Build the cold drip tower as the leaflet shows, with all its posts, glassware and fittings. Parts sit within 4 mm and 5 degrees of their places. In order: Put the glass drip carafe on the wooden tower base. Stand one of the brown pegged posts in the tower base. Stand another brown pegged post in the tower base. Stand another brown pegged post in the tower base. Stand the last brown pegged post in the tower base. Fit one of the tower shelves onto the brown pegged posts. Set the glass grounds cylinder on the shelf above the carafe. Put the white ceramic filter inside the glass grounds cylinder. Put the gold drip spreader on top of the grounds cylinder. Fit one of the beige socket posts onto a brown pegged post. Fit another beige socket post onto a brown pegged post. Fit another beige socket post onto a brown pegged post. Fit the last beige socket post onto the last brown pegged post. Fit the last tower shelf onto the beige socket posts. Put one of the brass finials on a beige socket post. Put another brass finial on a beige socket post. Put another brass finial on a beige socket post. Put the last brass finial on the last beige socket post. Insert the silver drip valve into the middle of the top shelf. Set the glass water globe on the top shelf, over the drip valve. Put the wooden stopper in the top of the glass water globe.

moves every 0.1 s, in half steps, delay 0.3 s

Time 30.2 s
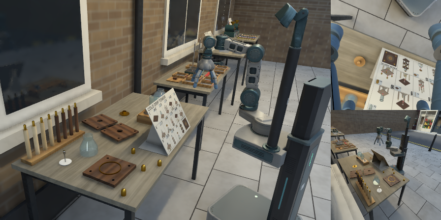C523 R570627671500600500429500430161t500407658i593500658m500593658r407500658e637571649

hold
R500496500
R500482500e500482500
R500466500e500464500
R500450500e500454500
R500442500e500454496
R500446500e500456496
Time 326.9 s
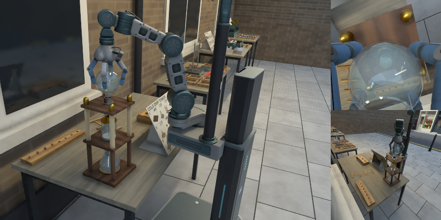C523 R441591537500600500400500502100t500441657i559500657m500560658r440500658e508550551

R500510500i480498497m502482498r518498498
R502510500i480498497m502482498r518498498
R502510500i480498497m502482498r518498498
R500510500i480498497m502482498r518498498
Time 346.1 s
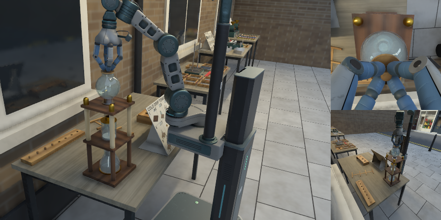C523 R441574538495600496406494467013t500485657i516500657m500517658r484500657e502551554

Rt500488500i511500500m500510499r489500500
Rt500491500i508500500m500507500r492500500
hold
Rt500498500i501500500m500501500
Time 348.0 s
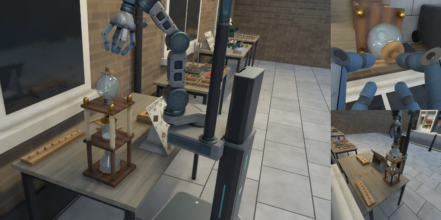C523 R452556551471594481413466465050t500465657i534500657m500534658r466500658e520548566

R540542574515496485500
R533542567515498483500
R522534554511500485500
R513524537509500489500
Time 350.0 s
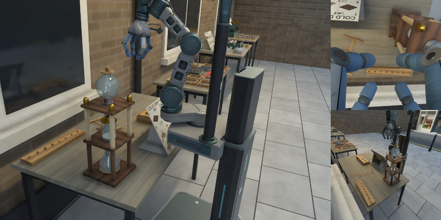C523 R468568577484599494411483457050t500465657i534500657m500534658r466500658e532550570

done
